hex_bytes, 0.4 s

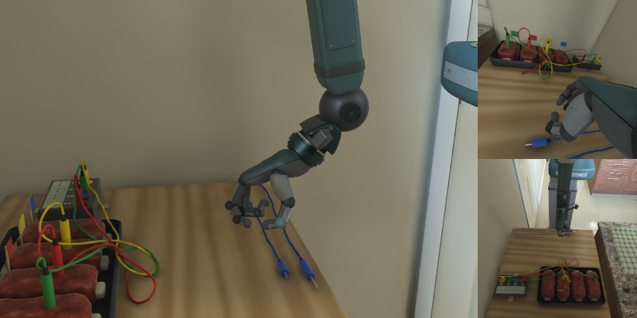R 27 382 769, -12 91 -39, -92 5 39, 9, tips 17 30 106, 18 64 108, 6 44 74. Base. Camera 444, 0 32 95, 100 0 0

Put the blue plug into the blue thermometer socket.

6FE7018628EA69B756E91800800800800800800800800800800800800
